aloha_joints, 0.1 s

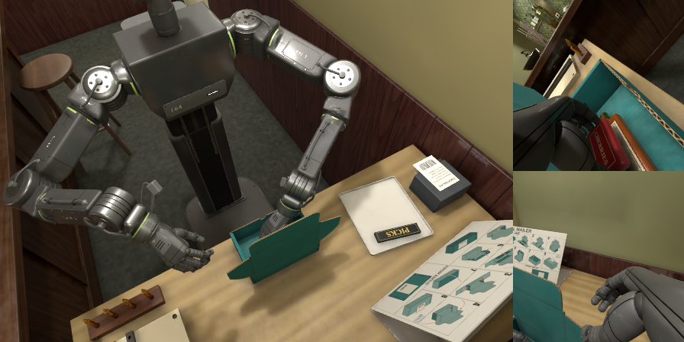R joints 56 59 -49 113 72 -53 56, 545 -160 1148, 2 61 -80, 100 5 6, 26, tips 13 20 105, 18 59 105, 3 59 105, -10 59 102, -23 61 91. L joints 80 30 -112 90 94 -26 -40, 510 27 907, 20 0 -98, -2 100 0, 61, tips 12 -1 104, 18 -74 105, 3 -75 105, -11 -75 102, -23 -72 92. Torso joints 820. Base. Camera 887 -135 1818, -55 20 -81, 47 88 -10
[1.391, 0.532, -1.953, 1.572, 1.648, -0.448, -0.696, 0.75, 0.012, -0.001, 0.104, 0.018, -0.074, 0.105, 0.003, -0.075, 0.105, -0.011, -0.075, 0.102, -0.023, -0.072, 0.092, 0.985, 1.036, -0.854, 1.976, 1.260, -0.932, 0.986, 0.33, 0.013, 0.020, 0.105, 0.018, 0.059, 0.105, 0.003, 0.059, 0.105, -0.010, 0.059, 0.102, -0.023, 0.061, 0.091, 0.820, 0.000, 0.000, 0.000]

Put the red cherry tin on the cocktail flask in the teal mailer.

[1.342, 0.506, -1.958, 1.514, 1.650, -0.417, -0.738, 0.57, 0.012, -0.013, 0.105, 0.018, -0.066, 0.105, 0.003, -0.072, 0.105, -0.011, -0.074, 0.102, -0.023, -0.072, 0.092, 0.984, 1.036, -0.854, 1.977, 1.260, -0.931, 0.985, 0.32, 0.013, 0.019, 0.105, 0.018, 0.060, 0.106, 0.004, 0.059, 0.105, -0.010, 0.059, 0.102, -0.024, 0.060, 0.091, 0.820, 0.000, 0.000, 0.000]
